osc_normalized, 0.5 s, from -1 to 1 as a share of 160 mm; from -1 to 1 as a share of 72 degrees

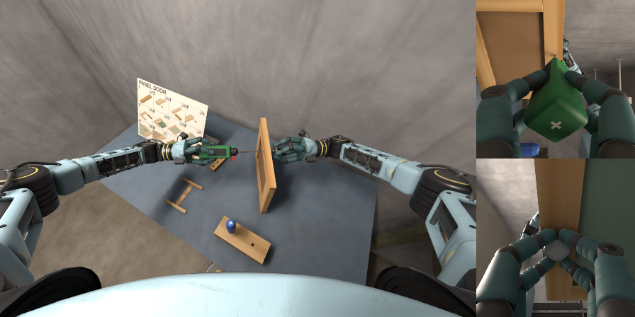R 493 -139 240, -6 100 0, 0 0 -100, 1, tips 19 -7 130, 19 11 129, -19 11 129, -19 -8 130. L 489 90 240, 1 -100 0, 0 0 100, 18, tips 19 17 130, 19 -17 130, -19 -18 130, -19 18 130. Base. Head 0 55. Camera 127 0 719, 57 0 -82, 0 -100 0

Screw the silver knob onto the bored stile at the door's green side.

[0.004, -0.010, -0.006, 0.000, 0.000, 0.000, 1.00, -0.006, -0.010, 0.006, 0.000, 0.017, 0.012, 0.000, 0.018, 0.007, 0.000, -0.018, 0.007, -0.002, -0.001, 0.002, 0.000, 0.000, 0.000, 0.95, 0.000, 0.000, 0.000, 0.000, 0.000, 0.000, 0.000, 0.000, 0.000, 0.000, 0.000, 0.000, 0.000, 0.000, 0.000, 0.000, 0.000]
